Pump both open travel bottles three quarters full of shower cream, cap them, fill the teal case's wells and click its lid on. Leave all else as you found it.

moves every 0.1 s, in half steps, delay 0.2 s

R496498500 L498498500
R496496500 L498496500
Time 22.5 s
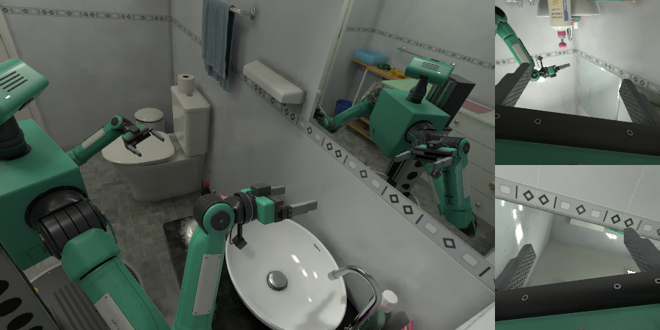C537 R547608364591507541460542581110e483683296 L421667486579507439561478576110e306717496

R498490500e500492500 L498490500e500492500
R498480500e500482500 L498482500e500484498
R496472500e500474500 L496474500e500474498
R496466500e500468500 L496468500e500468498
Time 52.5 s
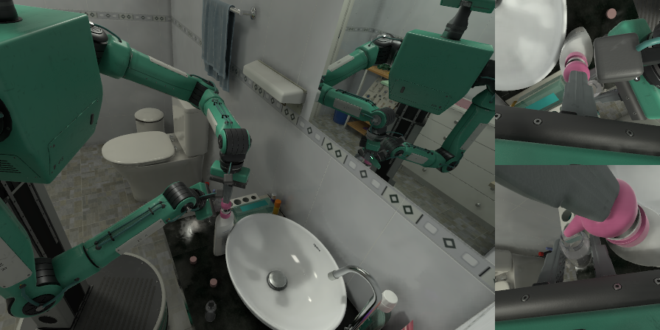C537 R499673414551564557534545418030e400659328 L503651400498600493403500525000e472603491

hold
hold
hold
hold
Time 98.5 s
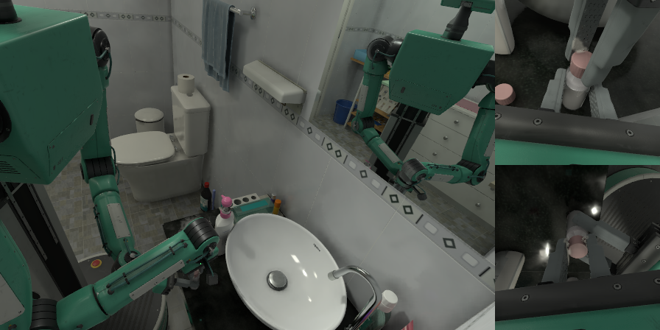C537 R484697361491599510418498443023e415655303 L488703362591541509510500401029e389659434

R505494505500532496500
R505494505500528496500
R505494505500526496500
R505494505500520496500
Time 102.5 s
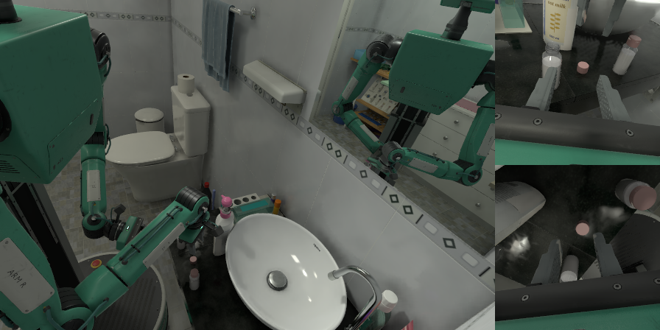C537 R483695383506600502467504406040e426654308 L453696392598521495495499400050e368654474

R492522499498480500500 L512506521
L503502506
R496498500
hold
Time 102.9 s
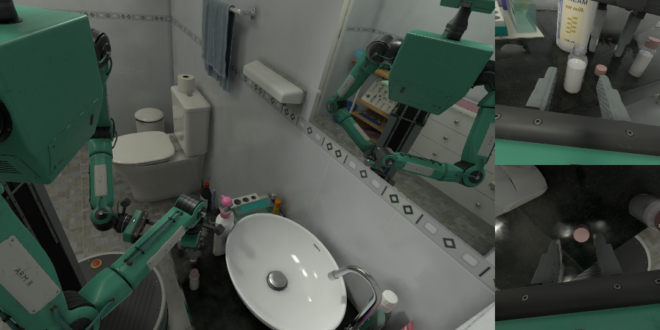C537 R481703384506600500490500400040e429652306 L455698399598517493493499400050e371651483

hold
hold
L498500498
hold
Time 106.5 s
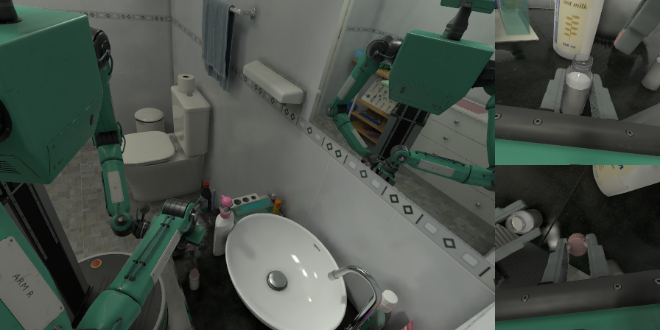C537 R480694385515597520595491471023e445637285 L470702399598517493493499400029e380655479

R493480505492420483500
R491482505490420483500
R489482507490420483500
R489482507490418483500
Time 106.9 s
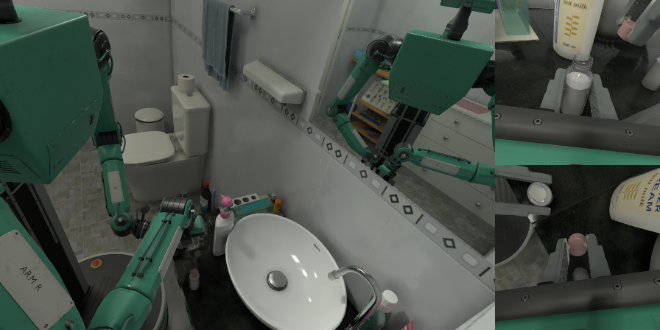C537 R479691385514596523594479528023e454629282 L470702399598517493493499400029e380655479

R489484507488420484500
R489486509488420484500
R489486511486420484500
R487486511486418484500
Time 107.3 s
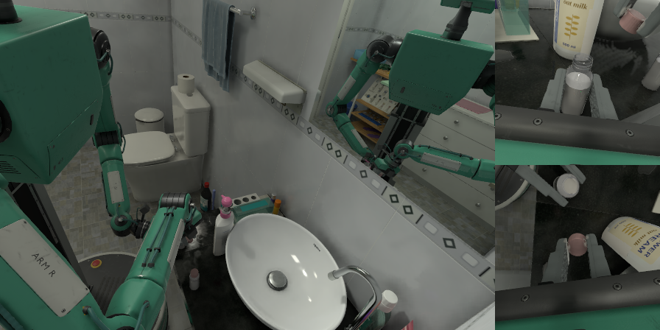C537 R477687387512597523560474576023e463620283 L470702398598517493493500400029e380655479

R486486513485418486500
R484488514483420490500
R484490516483420490500e551450550
R484494516483420492500
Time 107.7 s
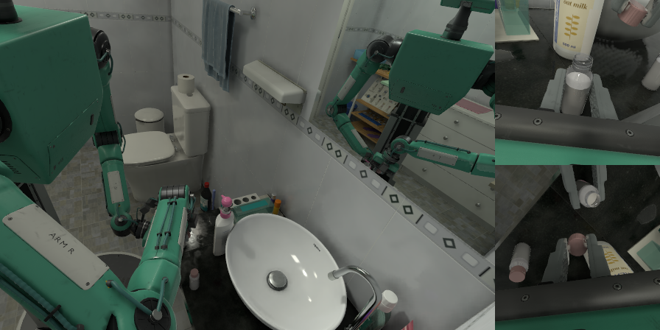C537 R475685390510598519505480598023e472611288 L470702398598517493493499400029e380655479

R484496516481418494500
R482500518480418498500
R482506520480420500500
R481518522479424504500
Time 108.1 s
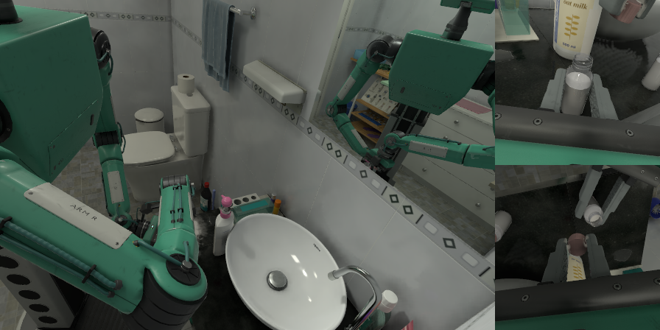C537 R471684393506599511449494586023e482602299 L470702398598517493493499400029e380655479

R482526520481430506500
R486526516485444508500
R491522511489460507500
R493512505494478503500
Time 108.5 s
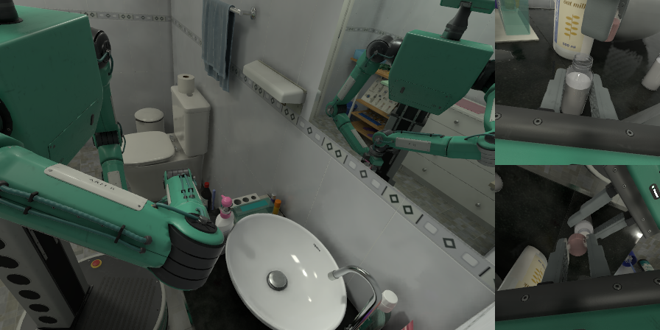C537 R468688398501600498412501548023e487596314 L470702399598517493493499400029e380655479

R496504502
hold
hold
hold
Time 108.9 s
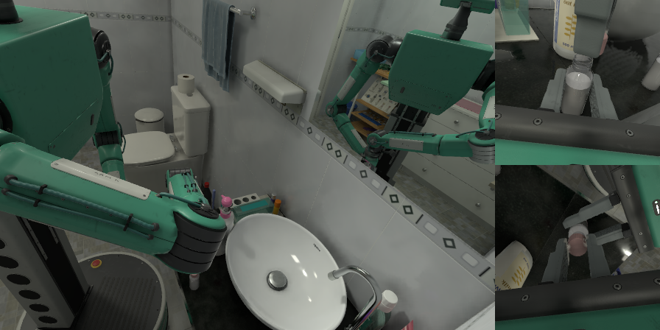C537 R467691399499600494407501536023e488596321 L470702398598517493493499400029e380655479

hold
hold
R498498498
hold
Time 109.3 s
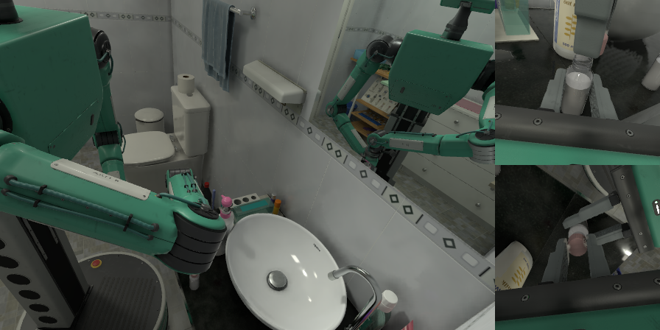C537 R467691399499600494407501536023e488596321 L470702399598517493493499400029e380655479

hold
hold
R500502502
R502504504
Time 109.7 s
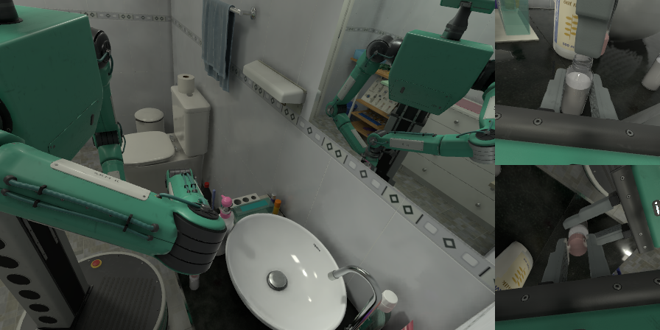C537 R467691399499600494407501536023e488596320 L470702398598517493493499400029e380655479

R501506506
R502508504
R500510502
R498510500
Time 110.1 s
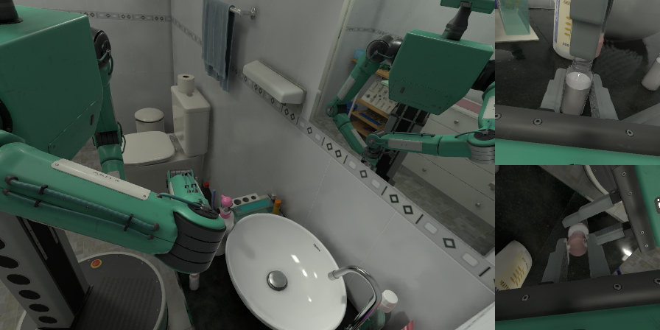C537 R467692400499600494407501536023e488596321 L470702399598517493493499400029e380655479

R498510500
R498510498
R500510498
R500510498
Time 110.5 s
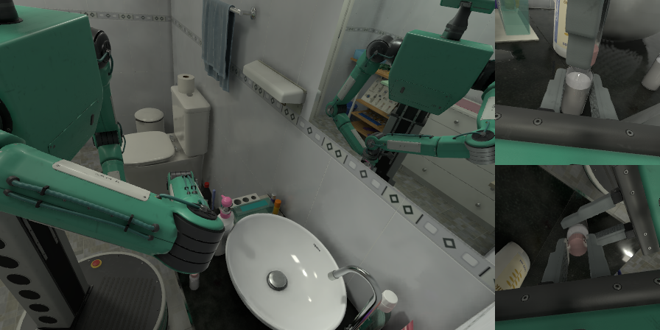C537 R467694400499600494407501536023e487598322 L470702399598517493493499400029e380655479

R498510500
R498510500
R498498500
hold
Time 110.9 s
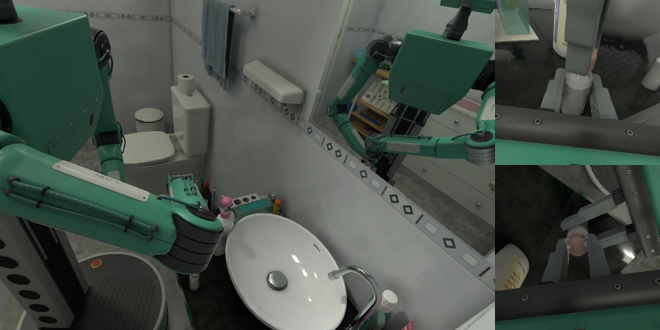C537 R467696400499600494407501536023e487599322 L470702398598517493493499400029e380655479

hold
hold
hold
hold
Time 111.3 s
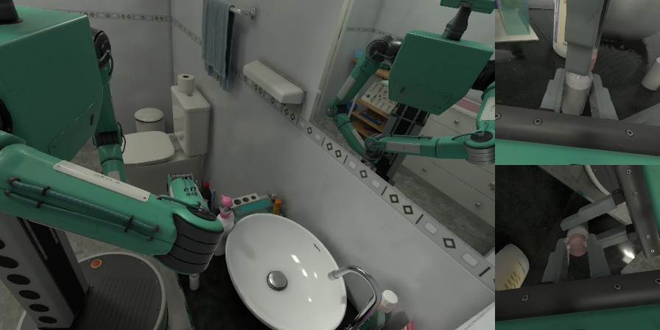C537 R467696400499600494407501536023e487599322 L470702398598517493493499400029e380655479

R498498500500504500500
R498498500500520500500
R498498500500538500500
R498498500500558500500 L500498500500498500500
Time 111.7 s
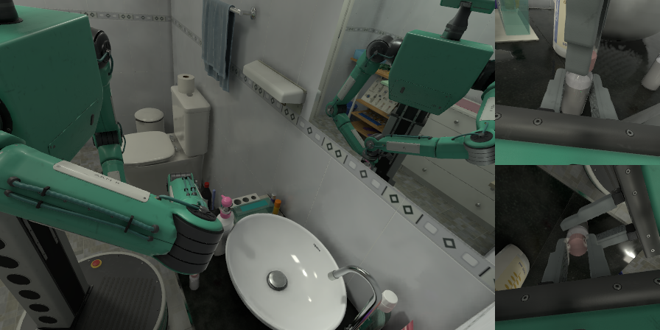C537 R467696400499600494408501538023e487599322 L470702399598517493493499400029e380655479

R498498500500574500500 L500498500500496500500
R498498502500590500500 L498498500500494500500
R498500502502600500500 L498500500500492500500
R498500502502604500500 L498500500500490500500
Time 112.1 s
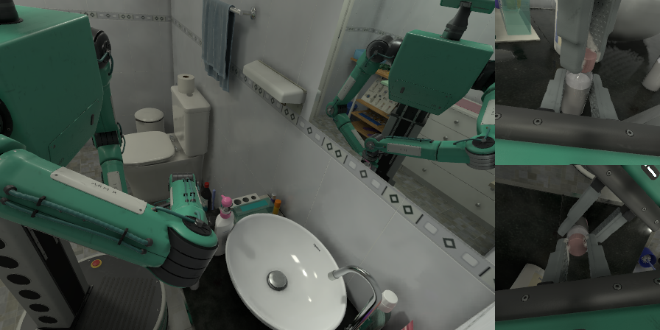C537 R467696400496600495433501575023e485603319 L470702399598517495495499400029e379655478

R498498502500604500500 L498498500500488500500
R498498504500602500500 L498498500500484500500
R500498504502600500500 L498500500500482500500
R500498504502598498500 L498500500500482500500
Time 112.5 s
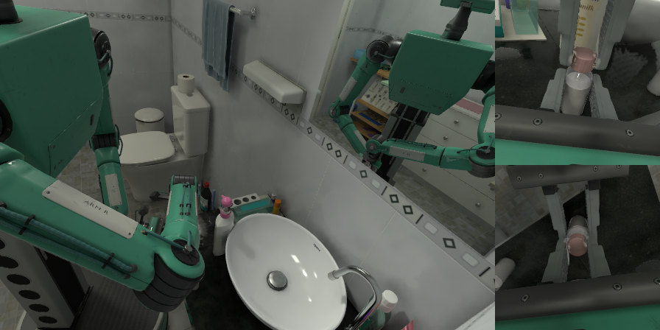C537 R467696400494600499501502600023e479612313 L470702399598517503503499400029e378656475

R500498504502598498500 L498498500502482500500
R500498504502596500500e470534484 L498498500502482500500
R500498504502596500500 L498500498500480500500
R502498504500594500500 L498500498500478500500
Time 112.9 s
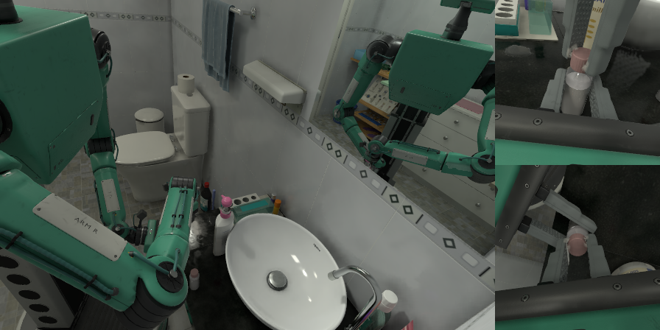C537 R467696400495600503566501575023e473620308 L470702400597517516516499401029e376657468

R499498506502594500500 L496498500500478500500
R501498506502596498500 L496498500500480500500
R501498506502596498500 L494498499502480500500
R502498504502596498500 L494498497502480500500
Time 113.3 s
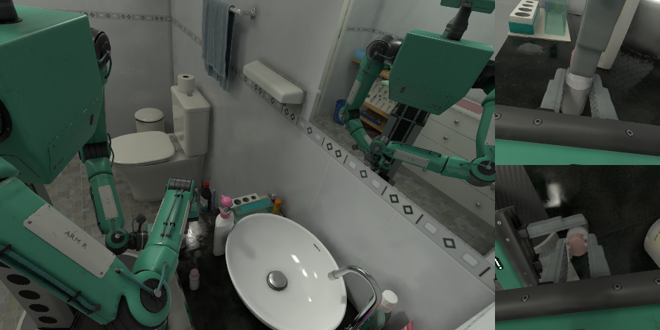C537 R467696400498600505599502517023e465628306 L471702400594517531532499405029e375658459

R502496504502596498500 L494498497502482500500
R504496504502598498500 L496498498500482498500
R504496504502598498500e452538513 L494500499500482498500
R504496504502600498500 L494500497502484500500
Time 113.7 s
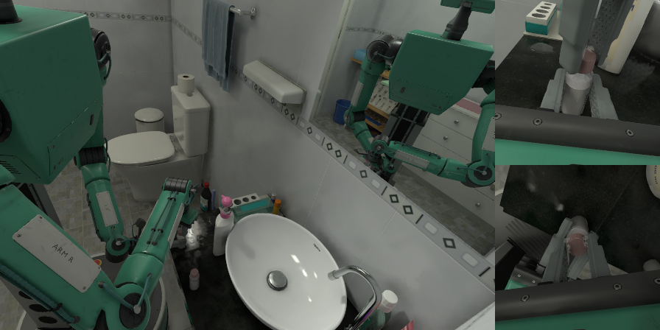C537 R467696400502600505587501450023e455637305 L470702401588517544545499411029e375658451

R504496504502602498500 L494498497502486500500
R504496504502604498500 L492498497500488500500
R504496504500606498500e442536531 L492498499500490500500
R503496506502608498500 L494500499500492500500
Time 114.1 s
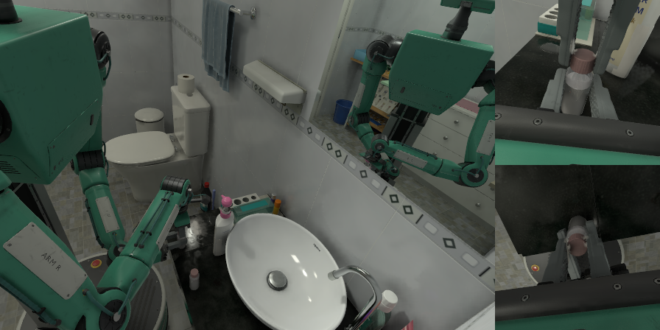C537 R467696399505600502532501405023e444645308 L470702401583517554555499416029e376658444

R504496504502610498500
R504496504502604498500 L494500497502498498500
R504494504502596498500e445522542
R504494504502576498500
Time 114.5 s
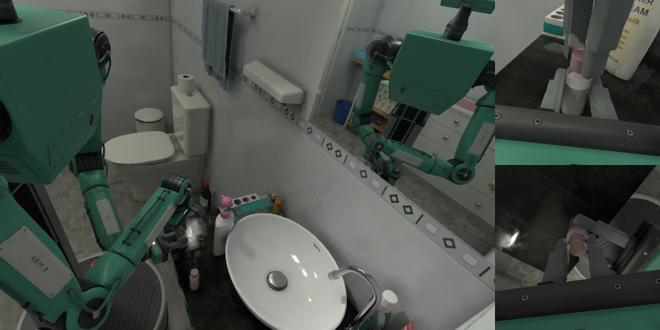C537 R467697399505600498456500410023e430653315 L470702401580517558559499419029e376658440

R504494504500558498500
R504494504500542498500
R504494504502532498500
R502494504502526498500
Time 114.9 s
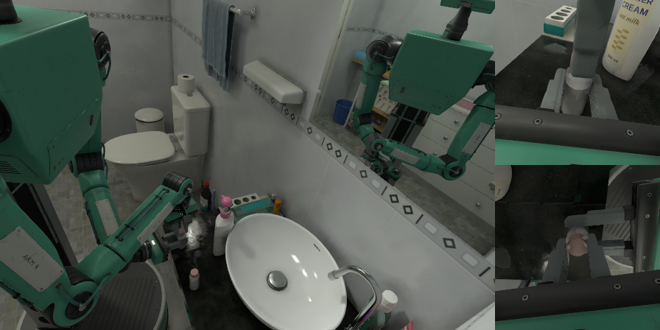C537 R467697399503600495418499443023e420657322 L470702401580517558559500419029e377658440

R502494504502526498500
R503494506500528498500e490502515
R503494506500526498500
R503494506502520498500
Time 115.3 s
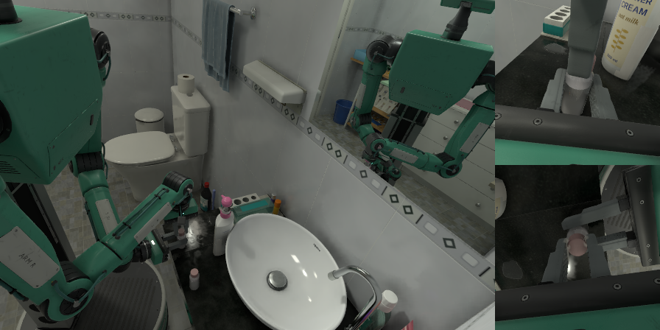C537 R467697399502600494409499459023e416658326 L470702401580517557558500419029e377658441

R502494504502514496500
R502494504502512496500
R504494504502510498500
R503494506502510498500
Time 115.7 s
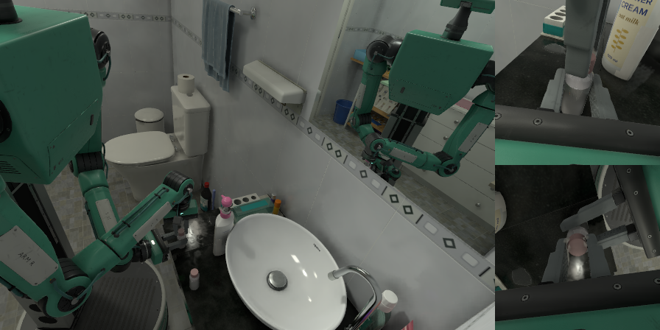C537 R467697399502600494404500471023e414658328 L470702401580517557558500419029e377658441

R503494506502510498500
R501494506502510498500
R502494504502510498500
R502494504500510498500
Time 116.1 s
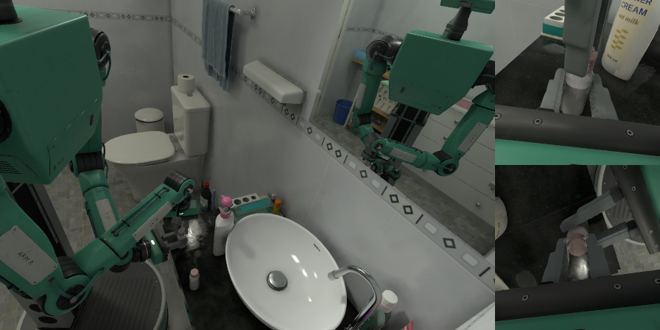C537 R467697399501600494403499477023e413658329 L470702401580516557558500418029e377658441

R502494504500510498500
R502494504502510498500
R502494504502510496500
hold
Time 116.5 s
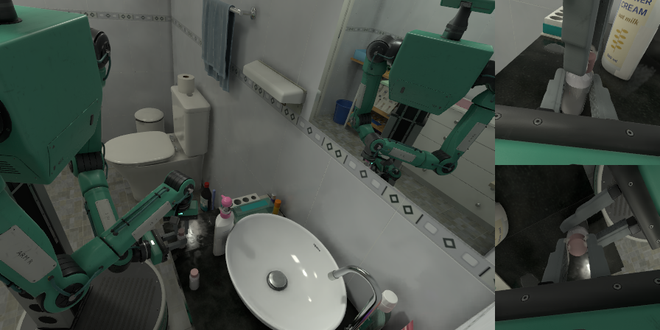C537 R467697399500600493401499484023e412658330 L470702401580516557558499419029e377658441

R502494504500504498500
hold
hold
hold
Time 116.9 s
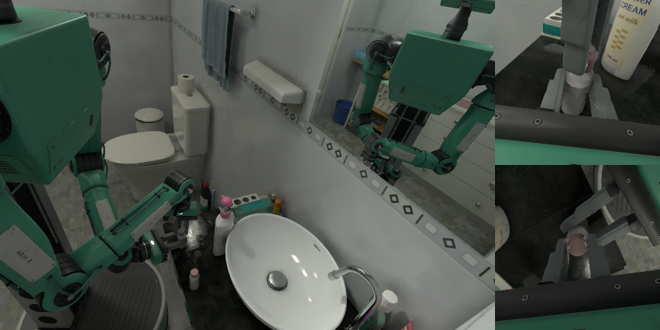C537 R467697399500600493401500488023e411658331 L470702401580516557558499419029e377658441

R502494504502512498500
R502494504502524498500
R500494504502528498500e488500515
R500494504500528498500
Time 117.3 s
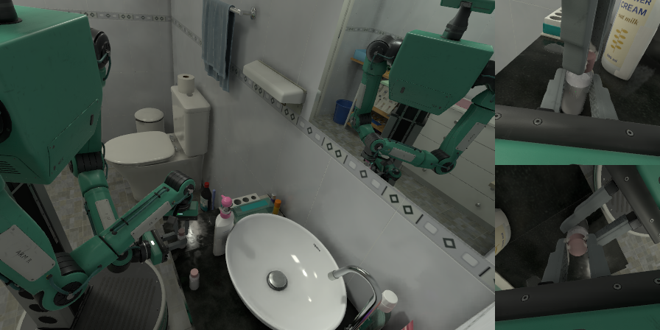C537 R467697399500600494400500493023e411658331 L470702401580516557558500419029e377658441

R500494504500526498500
R500494504502524498500
R498498500500496500500 L498498500500500500500
hold
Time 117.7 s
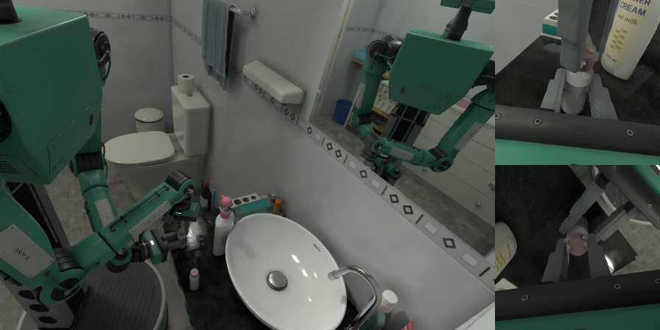C537 R467697400500600493401500510023e408659334 L470702401581516557558499418029e376658441

hold
hold
hold
R498500500500498500517
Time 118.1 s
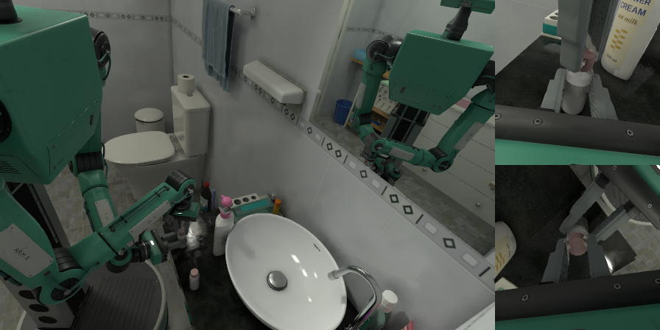C537 R467697399500600493400500508023e408659334 L470702401580516557558499419028e376658440

hold
hold
hold
hold
